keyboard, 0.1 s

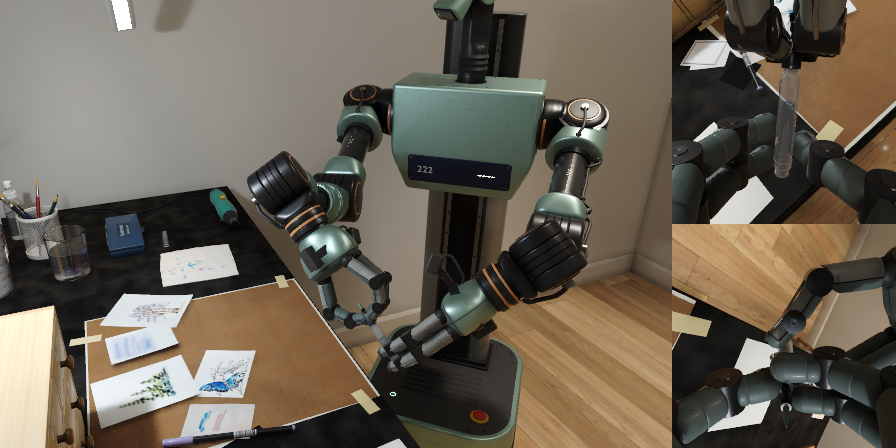R 50 431 631, 56 70 -44, 65 -70 -30, 0, tips 0 -10 129, 12 1 127, -12 11 131. L 79 462 602, -78 63 0, 27 33 90, 7, tips 0 12 146, 12 -11 147, -12 -12 147. Camera 568, 0 41 91, 100 0 0

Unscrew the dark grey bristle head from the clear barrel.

R> a1 f1 k7 q8 j5 L> x7
